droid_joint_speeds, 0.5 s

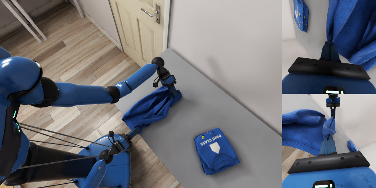R joints -61 -14 101 -78 -22 -155, 382 157 56, 77 63 -12, 45 -39 81, 3. L joints 31 30 70 46 -94 10, 629 359 66, 41 -59 -69, -40 57 -72, 7. Torso joints 632. Base. Camera 479 -71 985, -6 44 -90, 99 -6 -9

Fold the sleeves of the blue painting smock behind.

[0.02, 0.01, -0.13, -0.38, -0.01, 0.08, 1.00, -0.04, 0.00, -0.17, 0.08, 0.17, -0.09, 0.94, 0.000, 0.000, 0.000, 0.000]
